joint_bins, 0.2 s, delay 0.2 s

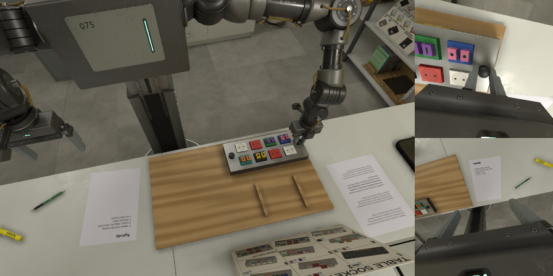R joints 123 33 -102 140 -72 22 -162, 367 -202 429, 0 0 -100, 0 -100 0, 110. L joints 53 81 -103 97 -41 -11 99, 283 583 64, 0 0 -100, 5 100 0, 25. Torso joints 849. Base. Camera 745 130 935, -54 7 -84, 20 98 -4

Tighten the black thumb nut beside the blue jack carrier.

128 128 128 128 128 128 128 255 132 128 124 128 129 129 39 34 128 128 128 128
